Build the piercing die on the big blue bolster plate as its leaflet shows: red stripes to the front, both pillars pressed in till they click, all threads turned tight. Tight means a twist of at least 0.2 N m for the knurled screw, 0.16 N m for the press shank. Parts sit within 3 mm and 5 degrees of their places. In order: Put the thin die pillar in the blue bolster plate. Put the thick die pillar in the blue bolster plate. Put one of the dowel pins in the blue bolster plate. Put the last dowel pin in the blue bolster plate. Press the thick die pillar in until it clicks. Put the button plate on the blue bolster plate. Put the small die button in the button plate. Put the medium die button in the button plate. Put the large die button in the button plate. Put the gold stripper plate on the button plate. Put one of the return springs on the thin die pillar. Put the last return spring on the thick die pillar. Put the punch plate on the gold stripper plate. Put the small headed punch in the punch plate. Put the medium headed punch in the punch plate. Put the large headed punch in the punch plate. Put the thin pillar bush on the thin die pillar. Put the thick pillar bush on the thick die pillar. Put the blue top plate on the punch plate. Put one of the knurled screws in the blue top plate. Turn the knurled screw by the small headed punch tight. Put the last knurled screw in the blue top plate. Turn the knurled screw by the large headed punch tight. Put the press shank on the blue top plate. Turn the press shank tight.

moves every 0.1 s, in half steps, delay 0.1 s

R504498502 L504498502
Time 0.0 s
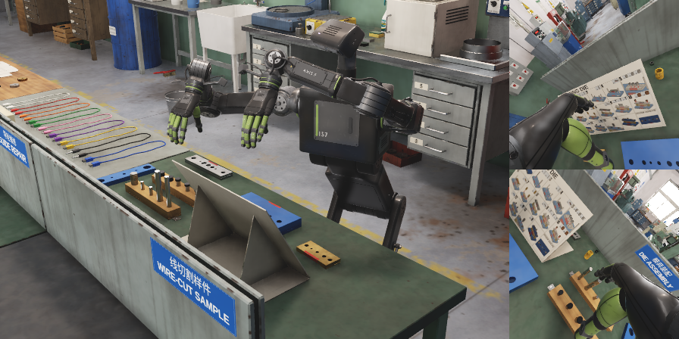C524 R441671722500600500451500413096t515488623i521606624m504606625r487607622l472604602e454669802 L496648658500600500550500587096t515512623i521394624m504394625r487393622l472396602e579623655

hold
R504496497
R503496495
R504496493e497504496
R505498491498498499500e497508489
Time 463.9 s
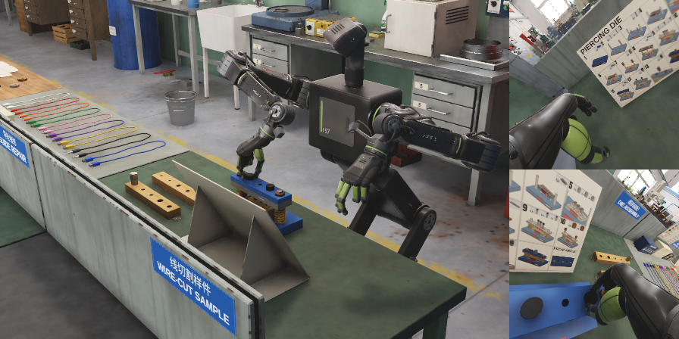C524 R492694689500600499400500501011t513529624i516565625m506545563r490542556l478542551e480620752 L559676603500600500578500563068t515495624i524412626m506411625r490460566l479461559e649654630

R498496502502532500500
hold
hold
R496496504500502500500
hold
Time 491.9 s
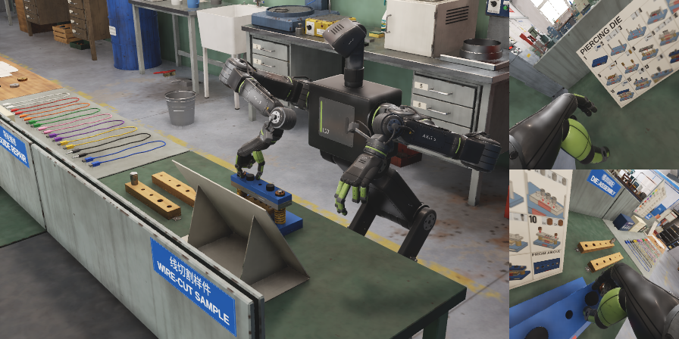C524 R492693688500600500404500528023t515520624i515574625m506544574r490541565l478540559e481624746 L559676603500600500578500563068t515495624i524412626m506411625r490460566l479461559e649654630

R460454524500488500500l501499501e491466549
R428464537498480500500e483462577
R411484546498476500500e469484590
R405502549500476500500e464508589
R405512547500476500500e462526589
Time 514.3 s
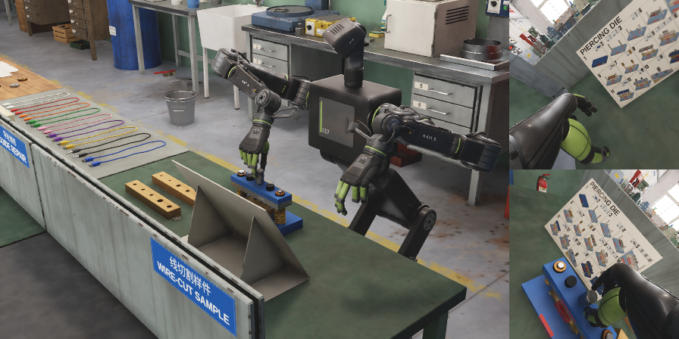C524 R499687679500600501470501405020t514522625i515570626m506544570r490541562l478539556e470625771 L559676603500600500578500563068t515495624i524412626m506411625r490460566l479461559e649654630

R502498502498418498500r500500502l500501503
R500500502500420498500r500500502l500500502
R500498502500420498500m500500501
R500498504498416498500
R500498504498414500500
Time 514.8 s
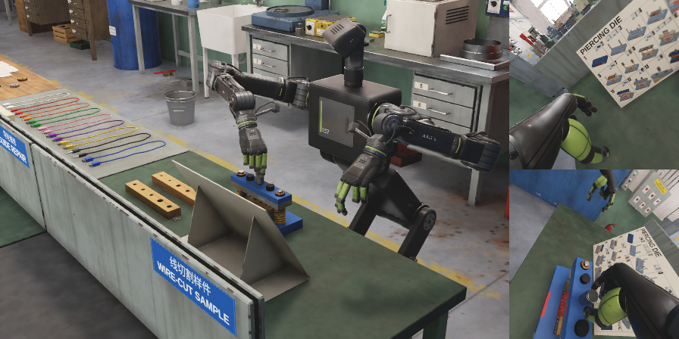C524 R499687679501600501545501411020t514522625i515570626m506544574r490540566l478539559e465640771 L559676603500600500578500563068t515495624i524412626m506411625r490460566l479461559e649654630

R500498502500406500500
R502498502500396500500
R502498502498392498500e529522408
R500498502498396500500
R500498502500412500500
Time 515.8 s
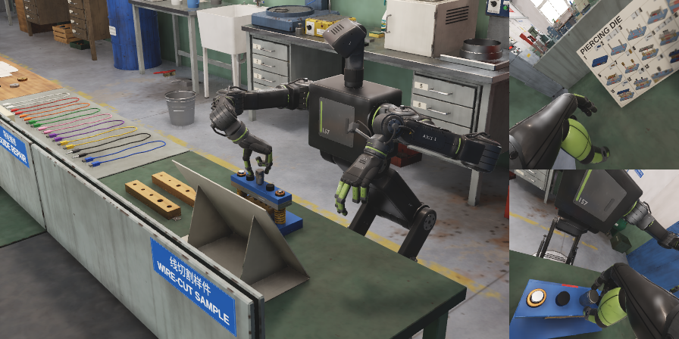C524 R499686679501600500597499525020t514522625i515570626m506544574r490540566l478539560e475649742 L559676603500600500578500563068t515495624i524412626m506411625r490460566l479461559e649654630

Rt501506500i500494500
R502500502
R502500502500502502500t500506500i500494500
Rt500505500i500500499
R500500504t500504500
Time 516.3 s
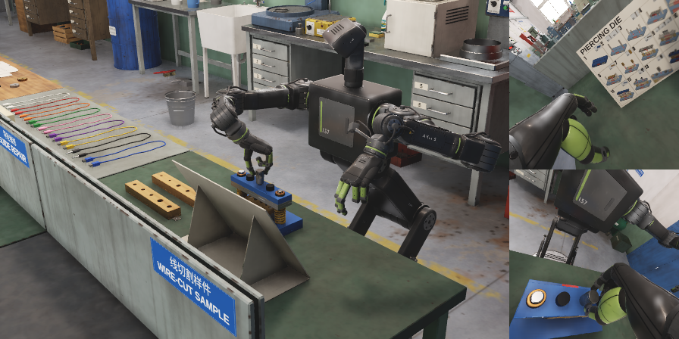C524 R499687679500600500597500524012t515528625i515567626m506544574r490540566l478539560e475649742 L559676603500600500578500563068t515495624i524412626m506411625r490460566l479461559e649654630

R500500504500506502500t500501499i500494499
R502500504500526502500t500505498i501489498m500500499r500500499l501500499
R502500502498550502500t501509497i502485497m500500497r500500497l501500497
R500500502498576502500t502511497i502486496
R498500504498598500500m500500497r500500497l501500497e462492587
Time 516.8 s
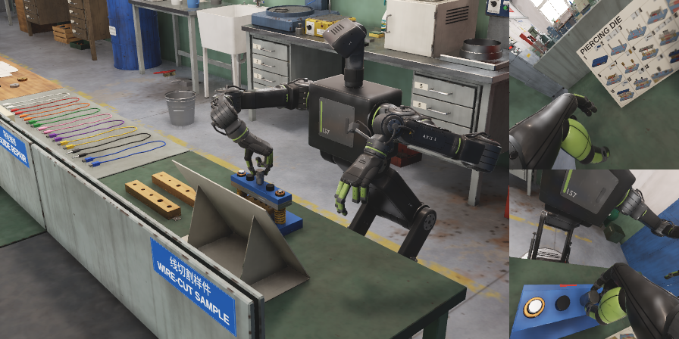C524 R500687679499600500600501497010t515529624i515565625m507544572r490540564l479539558e470649751 L559676603500600500578500563068t515495624i524412626m506411625r490460566l479461559e649654630

R498500504498608500500m500500497r500500497l501501498
R498500502498606500500m500500497l501501498e478470586
R500500502498600500500m500500497r500500497l500500498e491448570
R500500502498592500500
R498500504496584500500t501511497m500500497r500501497l500500498e511434537
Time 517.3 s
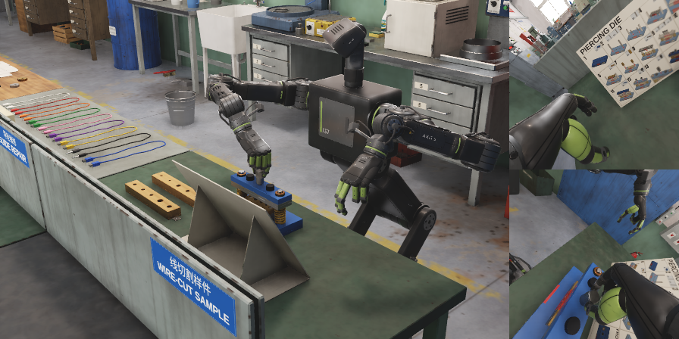C524 R500687679499600501563502422010t515529624i515565625m507544568r490540560l479540554e465642769 L559676603500600500578500563068t515495624i524412626m506411625r490460566l479461559e649654630

R498500504496580500500
R498498504498578500500i501488497m500500497r500501498l500501498
R498498504500578500500
R498500504500580500500e517472471
R498500502500582502500m500501498r500501499l500501499e512492457
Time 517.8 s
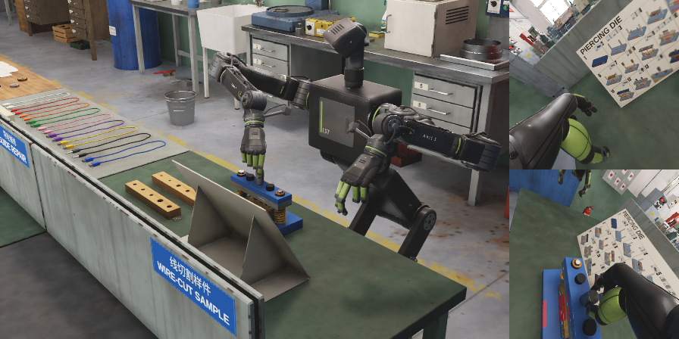C524 R500687679500600500492500400010t515529624i515565625m507544564r490541557l478541552e470625773 L559676603500600500578500563068t515495624i524412626m506411625r490460566l479461559e649654630

R498500502498592502500
R498498504498602500500
R498498504500606500500r500502499e552464415
R498498502500608502500
R498498504500608502500
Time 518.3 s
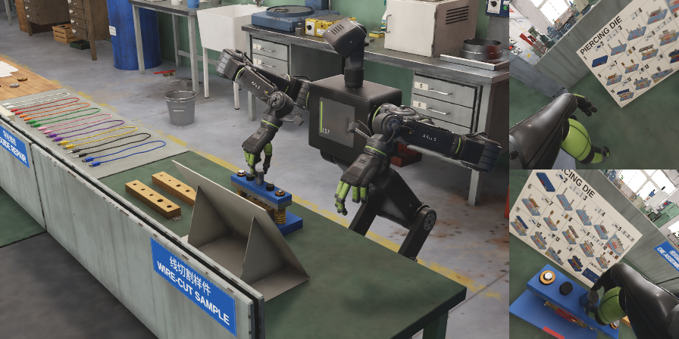C524 R499687679500600500412500452011t516528624i515563625m507545562r490543556l478541551e481618751 L559676602500600500578500563068t515495624i524412626m506411625r490460566l479461559e649654630

R500498504498604500500e561488423 L500498504
R500498504500586500500
R500496504500564500500
R500498504500536500500
hold
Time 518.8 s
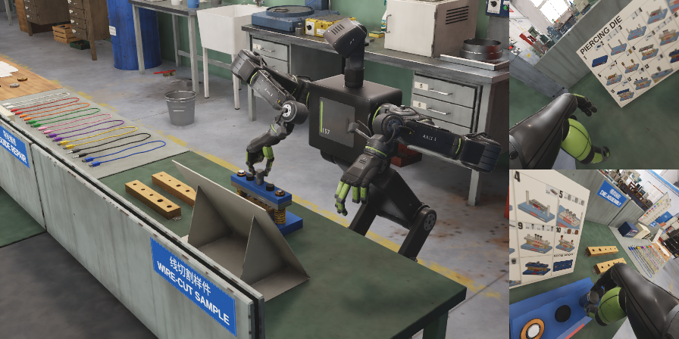C524 R499687679499600500404499529011t515528624i515563625m507545562r490544556l478542551e491618738 L559677602500600500578500563068t515495624i524412626m506411625r490460566l479461559e649654630

hold
hold
Rt501506499i501495499
R500496504500494500500t499500500i500499500
R500496504500474500500t500498500i500502500
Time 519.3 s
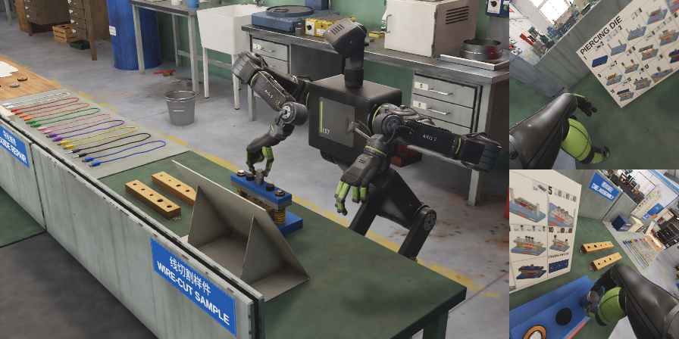C524 R499687679499600500404499529012t515527624i515564626m507545562r490544556l478542551e491618738 L559676603500600500578500563068t515495624i524412626m506411625r490460566l479461559e649654630

R500498504500450498500t500496500i500504500e483488531
R500498504500422498500t500495500i500507500m500500502r500499502l500499501
R500498504498402500500m500498507r500496504l501498505
R502498504498396500500t500499500i500503500m500499508r500499505l500499504e447508577
R502498502500394498500t500501500m500499507r500499503l500499503
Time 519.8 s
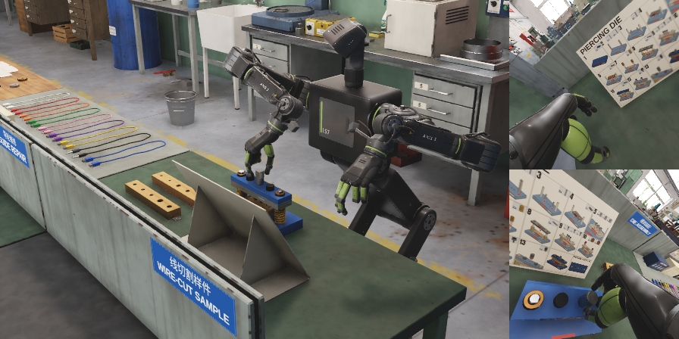C524 R499687679500600500406500465021t515521625i515571626m507543567r490541559l478540554e484616749 L559676603500600500578500563068t515495624i524412626m506411625r490460566l479461559e649654630

R502498502500392498500m499500505r499501504l500499504e446530585
R502500502500394500500m499500502l501499504
R502498502498404500500m500500502r500501503e466532565
R500498502498414498500r500500502l501500502
R500498502500418498500
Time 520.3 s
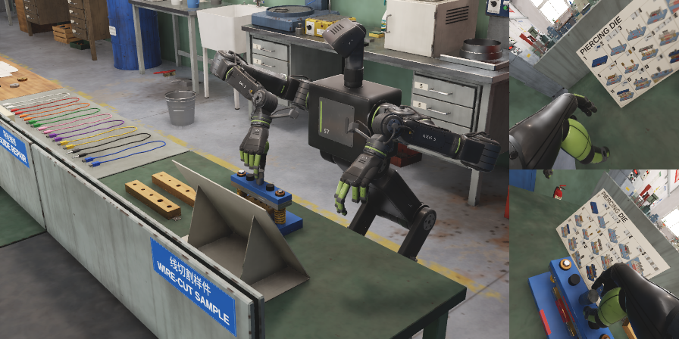C524 R499687679499600500475500403019t515522625i515571626m506543573r490542564l479539559e471623770 L559676603500600500578500563068t515495624i524412626m506411625r490460566l479461559e649654630

R502498502500422498500m500501501r500499501e480542516
R500498502498426498500r500499501e485538505
R500496502498424500500
R500498502500418500500
R500498502500412500500
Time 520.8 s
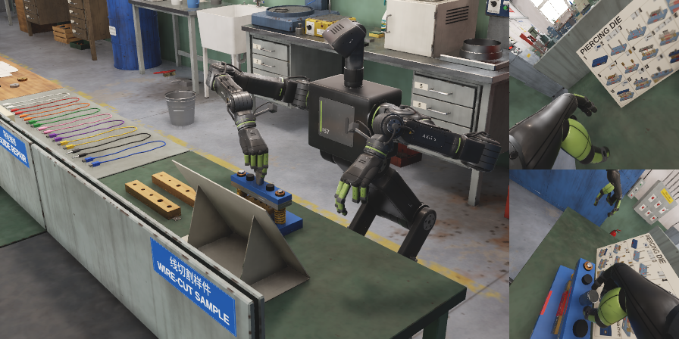C524 R499687679500600500553500415020t515523625i515571626m507544574r490541566l479539560e466639772 L559676603500600500578500563068t515495624i524412626m506411625r490460566l479461559e649654630

R500498502500404500500e506544436
R502498504500396500500
R502498504500394500500
R500498502500396500500e539510405
R500498502500412502500
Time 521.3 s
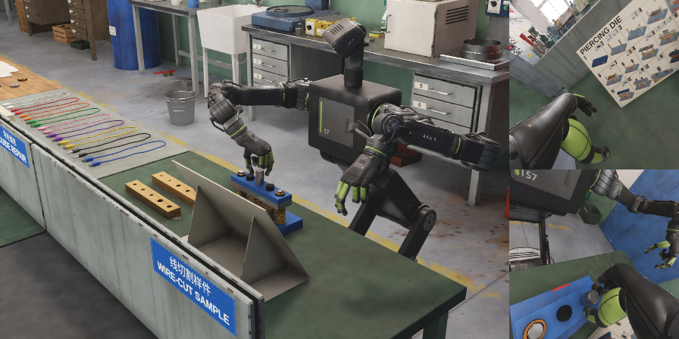C524 R499687679501600500600499494020t515523625i515571626m507544574r490541566l479539560e471648751 L559676602500600500578500563068t515495624i524412626m506411625r490460566l479461559e649654630

R500498504500434502500
R500498504500464502500
hold
hold
hold
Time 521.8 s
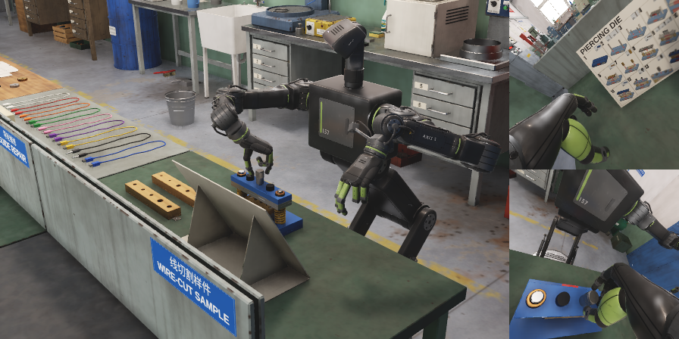C524 R499687679500600500597500525020t515523625i515571626m507544574r490541566l479539560e475648743 L559676603500600500578500563068t515495624i524412626m506411625r490460566l479461559e649655630

R500500502t500506500i500494500
hold
Rt500505500i500494500
R500500504500502500500t500505500i500499500
Rt500505500
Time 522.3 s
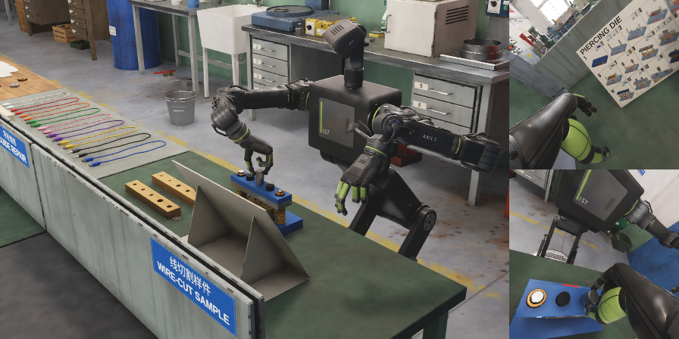C524 R499687679500600500597500524012t515528625i515567626m507544574r490541566l479539560e475648743 L559676603500600500578500563068t515495624i524412626m506411625r490460566l479461559e649655630

R500500502500506500500t500503499i500494499
R500500502500526502500t501506498i501489497m500500498r500500498l500501498
R502500502500550502500t501510497i502485496m500500497r500500497l501500497e476498540
R500500504500576500500m500500497r500500497l501500497
R498500504500598500500m500500497r500500497l501500497e464486583
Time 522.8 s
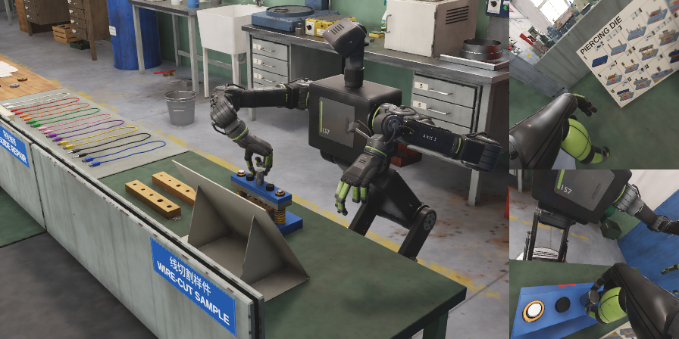C524 R500687679499600500600501497010t515529624i515565626m507544572r490541563l479539558e472648748 L559676603500600500578500563068t515495624i524412626m506411625r490460566l479461559e649654630

R498500502498608500500m500500497r500500497
R498500502498606500500t502510497m500500497l500500498e480466586
R498500502498598500500m500500497r500501497l500500498e494446568
R498500502498592500500
R498500502498586500500m500500497r500501497l500501498e515426536
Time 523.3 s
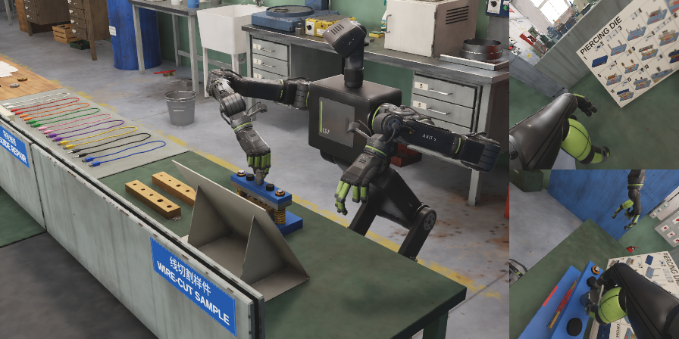C524 R499687679499600501549501413010t515529624i516565626m507544567r490541559l479539554e466636772 L559676603500600500578500563068t515495624i524412626m506411625r490460566l479461559e649654630

R498500504498580500500
R498500504498576502500i501489497m500500497r500501498l500501498
R498500504498574502500
R498500504500576500500e525462474
R498500504500578500500t501511497m500501499r499501499l500501499e516486463
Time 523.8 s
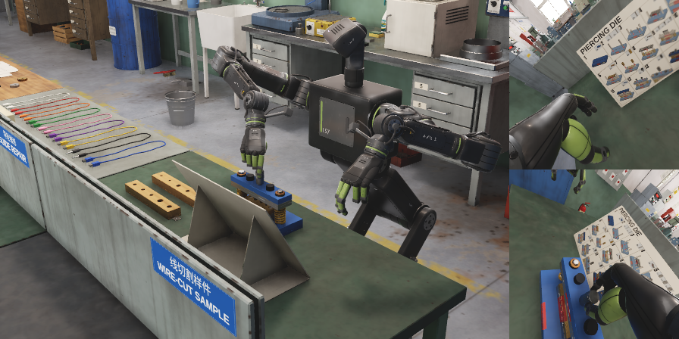C524 R500687679499600500486500401010t515529624i516565625m507544564r490542556l478541551e472621773 L559676603500600500578500563068t515495624i524412626m506411625r490460566l479461559e649654630

R498500502500588500500
R498498502500600500500
R498498502500606502500
R498498502500608502500e563472411
R498498504498608500500
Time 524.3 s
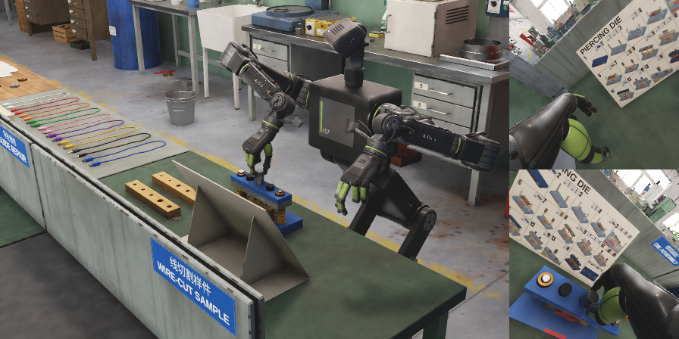C524 R499687679500600501409500458011t515528624i516563625m507545563r489543556l478542551e484613752 L559676603500600500578500563068t515495624i524412626m506411625r490460566l479461559e649654630

R498498504498606500500
R500498504500592500500e548504434
R500498502502570500500e533514449
R500498502500542500500
R500498504
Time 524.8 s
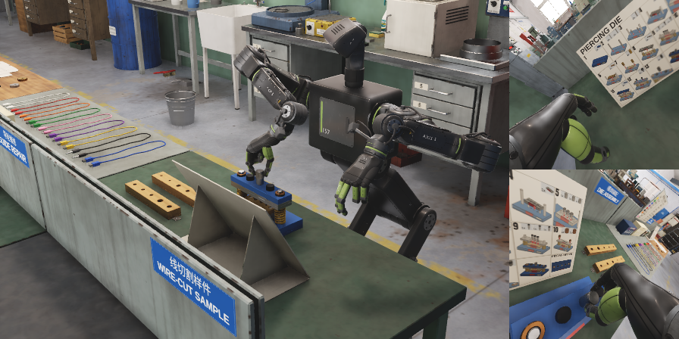C524 R499688679499600500405499530011t514527624i515563625m507545563r489543556l478542551e494614738 L559677602500600500578500563068t515495624i524412626m506411625r490460566l479461559e649654630

hold
hold
Rt503511498i501493498
R500496502500496498500t501504499i500497499
R500496502500474498500t500499500i500501500
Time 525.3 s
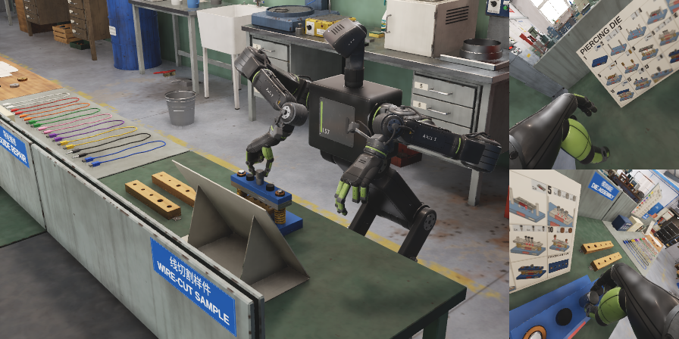C524 R499688679499600500405499531012t514527624i516563625m507545563r489543556l478542551e494615738 L559676603500600500578500563068t515495624i524412626m506411625r490460566l479461559e649654630

R500498502500448498500t500497500i500503500
R500498504500422498500t499496500i500504500
R500498504500404498500t500496500i500506500m500499504r500499504l500499503
R502498504500394498500m500499506e447506577
R502500502500392498500t501500500m500500506r500498507l501498506
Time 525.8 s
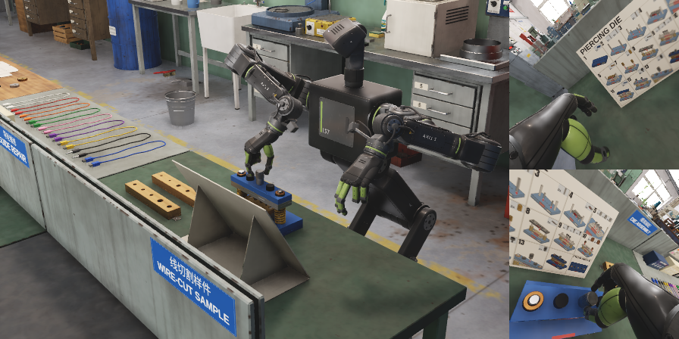C524 R499687679500600501406501466019t514522624i515569625m507544565r490542558l478541552e486614749 L559676603500600500578500563068t515495624i524412626m506411625r490460566l479461559e649654630

R504498502498394498500m499500506l501499503
R504498502498394498500m499499505r500501503l500500503e448540580
R502498502498402500500m500500502r500500502l500500502
R500498502498412498500m500500502r500500502
R500498502498418498500m500500502r500499502l501500502
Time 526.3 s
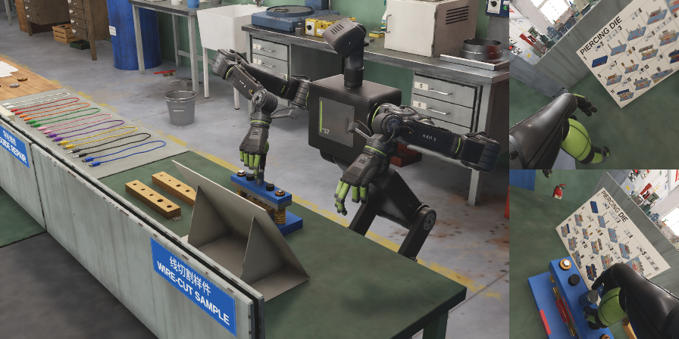C524 R499687679499600501474501403020t515522624i515571625m506544572r490541564l478540558e472622769 L559676603500600500578500563068t515495624i524412626m506411625r490460566l479461559e649654630

R500498502498422498500
R502498502500424498500l501500501
R500498502500422498500r500500501
R500498502500416500500
R500498502498412500500
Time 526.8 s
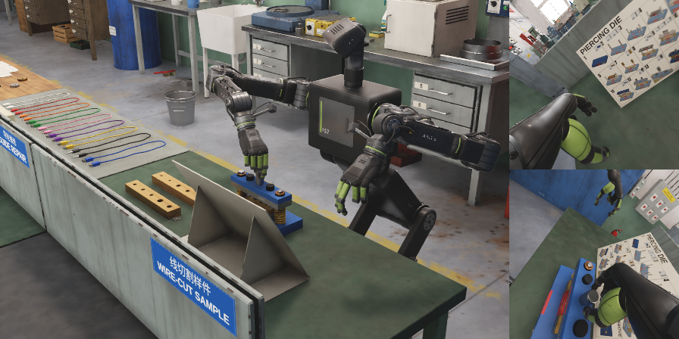C524 R499687679500600501547501412019t515523624i515571625m506543574r490540566l479539559e466637773 L559676603500600500578500563068t515495624i524412626m506411625r490460566l479461559e649654630

R500498504498404500500
R500498504500396500500e520530419
R502498502500392500500
R502498502500396500500
R500498502500414500500e540500419
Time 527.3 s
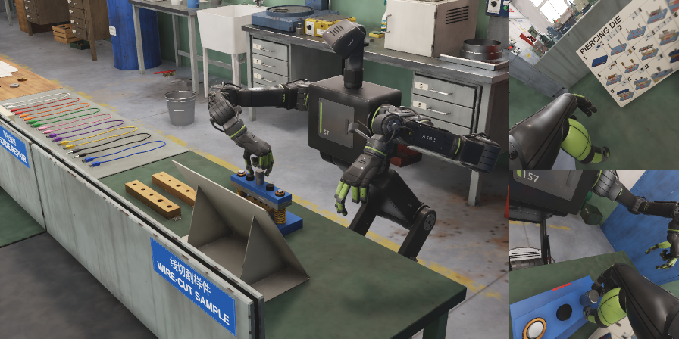C524 R499687679501600500599499486019t515523624i515571625m506543574r490540566l479539559e469649755 L559676603500600500578500563068t515495624i524412626m506411625r490460566l479461559e649655630

R500498504500438500500
R500498504500468502500
hold
hold
hold
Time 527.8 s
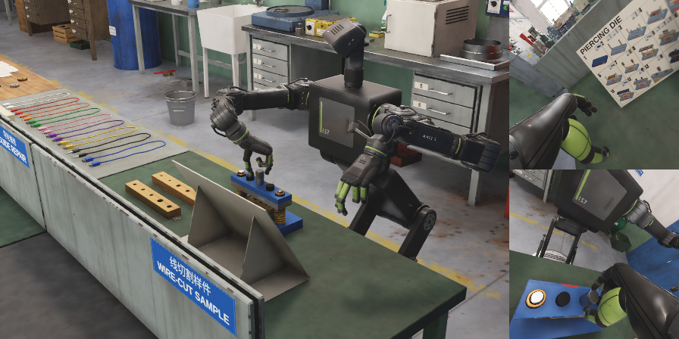C524 R499687679501600500597499524019t515523624i515571625m506543574r490540566l479539559e475649743 L559676603500600500578500563068t515495624i524412626m506411625r490460566l479461559e649654630

Rt500505500i499496500
hold
R500500504500500502500t500505500i500495500
Rt500505500i500495500
Rt500504500i500499500
R500498502500506500500t500502500
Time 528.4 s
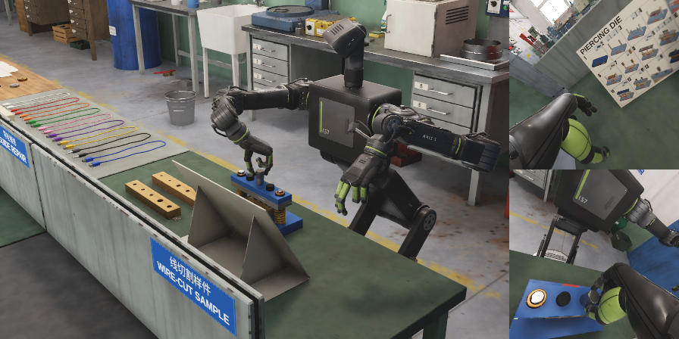C524 R499687679500600500597500524011t515529625i515567626m506543574r490540566l479539559e475649743 L559676603500600500578500563068t515495624i524412626m506411625r490460566l479461559e649654630

R500500502500526500500t500503499i501494499r500500499
R502500504500550500500t501507498i502489498m500500497r500500497l500500498
R500500504498578502500t501509497i502488497e466494567
R500500504498598502500t502510497i501488497m500500497r500500497l501500497
R500500504498606500500t502510497m500500497r500500497
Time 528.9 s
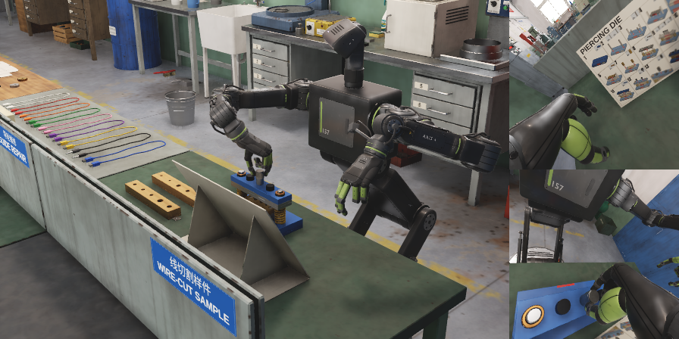C524 R499688679499600501597501478009t514530624i516566626m506543572r490540564l479539558e468648757 L559677603500600500578500563068t515495624i524412626m506411625r490460566l479461559e649655630

R500500502498606500500m500500497l501501498e478468582
R500498502498598500500m500500497r500500497l500500498e492444568
R500500502498590500500
R498500502498586500500m500500497r500501497l500500498e513430533
R498498504498580500500
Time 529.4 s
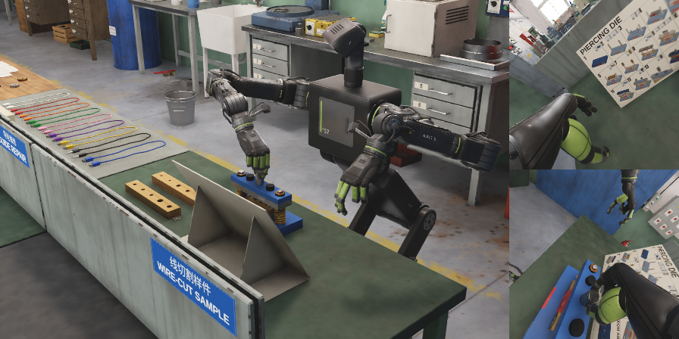C524 R499688679499600501541501409010t515529624i515565626m506544568r490540560l479540554e467634773 L559676603500600500578500563068t515495624i524412626m506411625r490460566l479461559e649654630

R498498504498578500500t501508498i501492498m500500497r500501497l500501498
R498500502500578500500m500501497r500501498l500501498
R498500502500578500500e519470472
R498498502500582502500t500505499i500496499r500501499e512492457
R498498502498592502500i500495499m500500502r500501501l500500501
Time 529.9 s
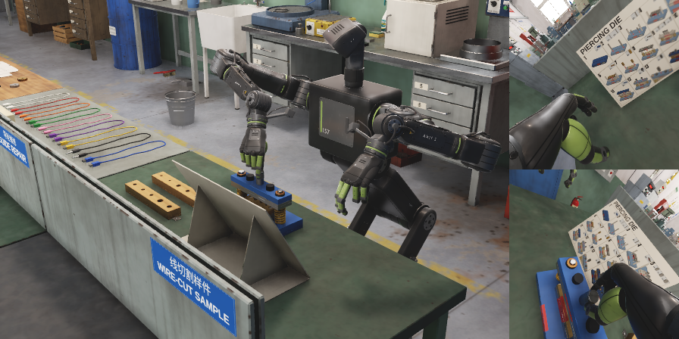C524 R499688679500600501477501403011t516529624i515565626m506544563r490542557l478541552e471623771 L559676603500600500578500563068t515495624i524412626m506411625r490460566l479461559e649654630

R500498502498602500500t500507498i500494498
R500498502498606500500t501509498i501493498m500500501e556464413
R502498500500608502500t502511498i501493498r500500499l501501499
R502498500500608500500t503512497i501493498m500501499
R500498500500604500500t504514497i501492498m500501499e561490423
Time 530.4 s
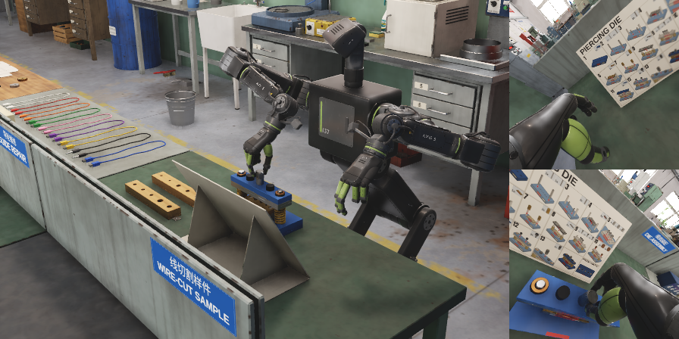C524 R499688679499600500407500462011t513528624i515563625m506544564r490543557l478541552e482617751 L559676603500600500578500563068t515495624i524412626m506411625r490460566l479461559e649654630

R500496500500586500500t505512497r499501499l500500499
R500496500500564500500m500500499
R498498500500536500500t506513497
hold
R498496500498504498500
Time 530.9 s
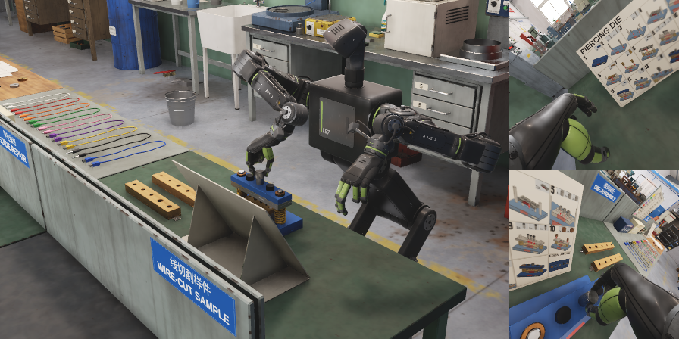C524 R500688679499600501404499529011t513528624i515564625m507545563r490543556l478542551e492617738 L559676603500600500578500563068t515495624i524412626m506411625r490460566l479461559e649654630

R498496500498502498500
hold
R500498502500500500500
hold
hold
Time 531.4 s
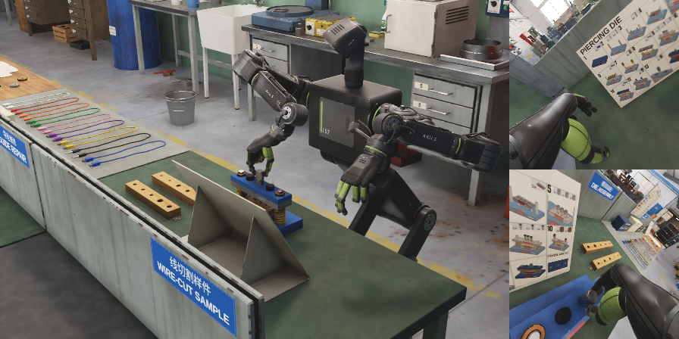C524 R500688679499600501405498531011t514528624i515564625m507545563r489543556l478542551e492617737 L559676603500600500578500563068t515495624i524412626m506411625r490460566l479461559e649654630

hold
R496498500t505510497i501493498
R496496498498494498500t502504499i500497499
R496496498498474496500t500499500i500501500
R496496498498450496500t500498500i500503500
R498498498500422498500t501497500i500505500
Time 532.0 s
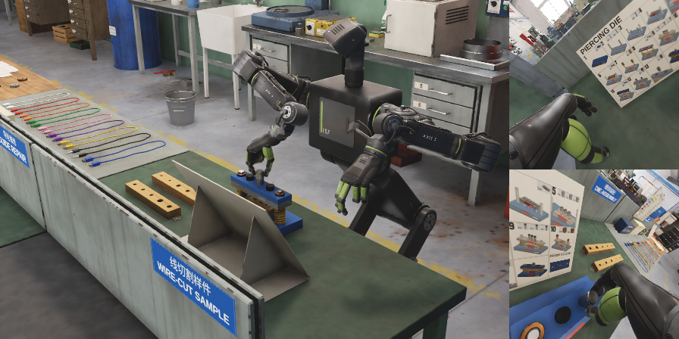C524 R499688679499600500402499518014t513526624i515564625m507545563r489543556l478542551e489617741 L559676603500600500578500563068t515495624i524412626m506411625r490460566l479461559e649654630

R500498500500402498500t501497500i500505500m500498503r500498503l500499503e456496566
R500498504500394498500t501498500i500504500m500499506r500499503
R502498504498392498500m500500507r500498506l501498506e442520585
R502500502498392498500m500500506r500500504l500499504
R502498502500394498500m500500505r500500502l500500503e450540580
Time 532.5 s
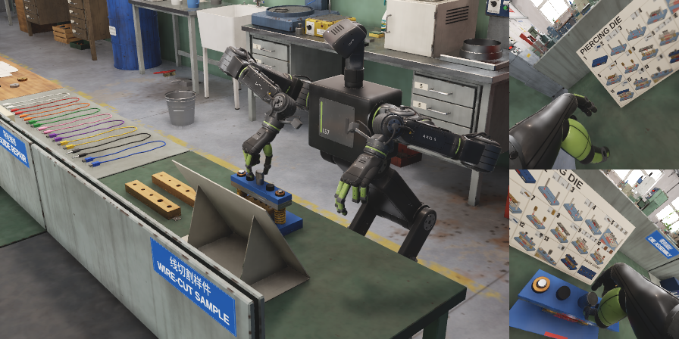C524 R499687678500600500420500439020t515522625i515570625m507544568r490542560l478540554e478618757 L559676603500600500578500563068t515495624i524412626m506411625r490460566l479461559e649654630

R502500502500402498500t501501500m500499503r500500502l500500502e468530563
R504498502498412498500m500500502
R502496502498418498500t500501500r500500502
R500496502498422498500r500500502l501500501e478544520
R500498502498424498500m500500501e483542506
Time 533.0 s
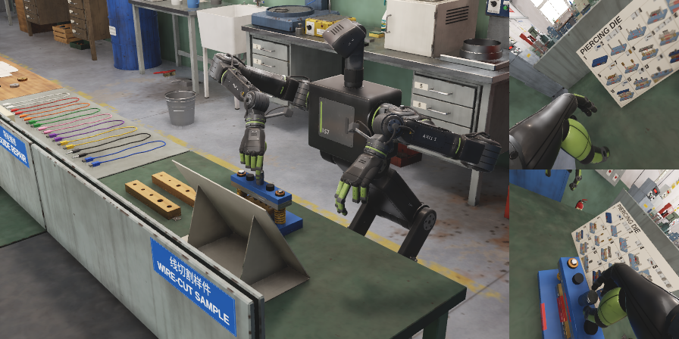C524 R499687678500600501504501400019t515523625i515571625m507543573r490541564l478539558e468630774 L559676603500600500578500563068t515495624i524412626m506411625r490460566l479461559e649654630

R500498502498424498500r500499501
R500498502498418500500r500499501l500500501
R502498502498412500500
R502498504500404500500e506544438
R500498504500396500500
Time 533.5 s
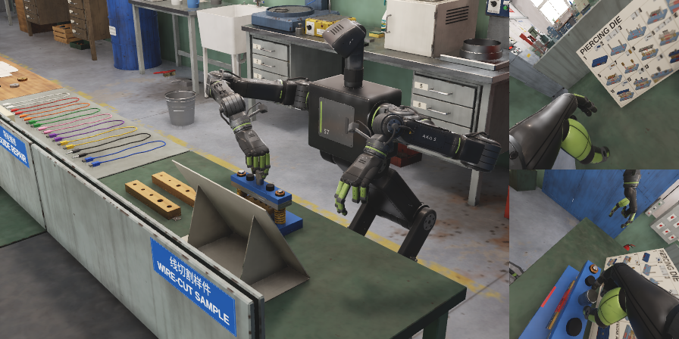C524 R499688678500600500573500431019t515523624i515571625m507543574r490540566l478539560e466645765 L559676603500600500578500563068t515495624i524412626m506411625r490460566l479461559e649654630

R500498502498394500500
R500498502500396500500e539512405
R500498502500412502500
R500498502500434502500
R500500504500464502500
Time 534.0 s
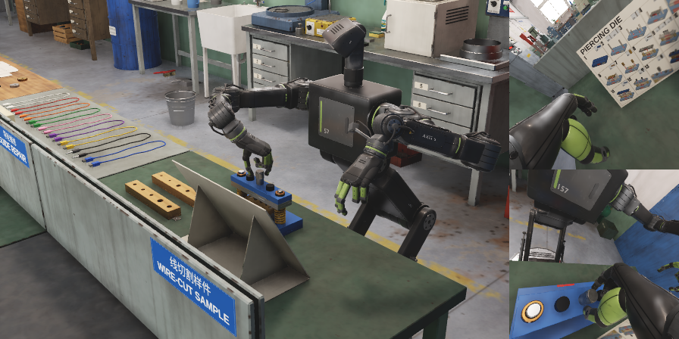C524 R499687678501600500600499509019t515523624i515571625m507543574r490540566l478539560e473648746 L559676602500600500578500563068t515495624i524412626m506411625r490460566l479461559e649654630

hold
hold
hold
Rt500505500i500496500
R502498504
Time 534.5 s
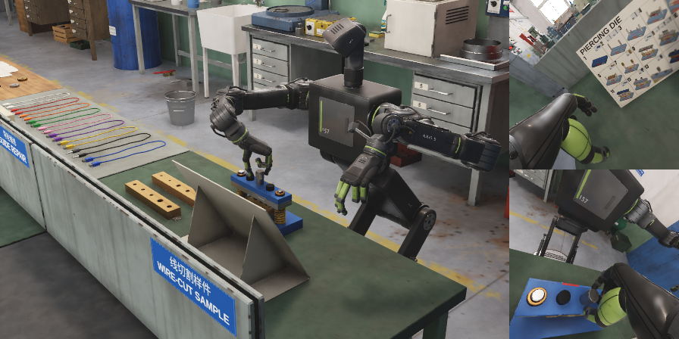C524 R499688678501600500597499524019t515523625i515571625m507543574r490540566l478539560e475649742 L559676603500600500578500563068t515495624i524412626m506411625r490460566l479461559e649654630

R502498504500502502500t500505500i500496500
R502498504t500505500i500502500
Rt500504500i500502500
R500500504502506500500t500502500
R502500504502526500500t500503499i500495499m500500499l501500499e490494519
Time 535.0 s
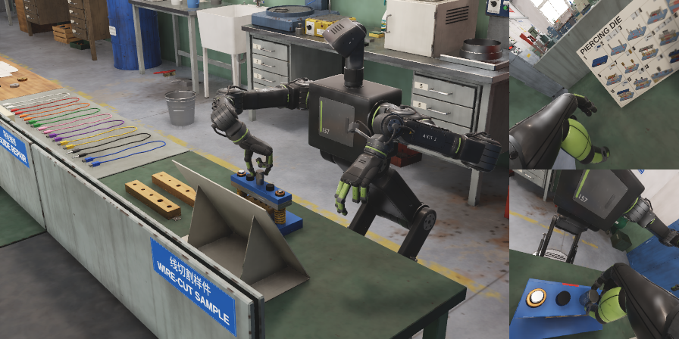C524 R499688679500600500597500523012t515530625i515570625m507543574r490540566l478539560e475648743 L559676603500600500578500563068t515495624i524412626m506411625r490460566l479461559e649654630

R504500504500550500500t501507497i501490498m500500497r500500497l501500498
R501498506498576502500t501511496i501488497l501500497
R501498506498596502500t502511497i501490498m500500497r500500497e462490589
R502498504498606500500t503511497i501491498m500500497r500500497l501500498
R502498504498606500500m500500497r500500497l501500498e480466584
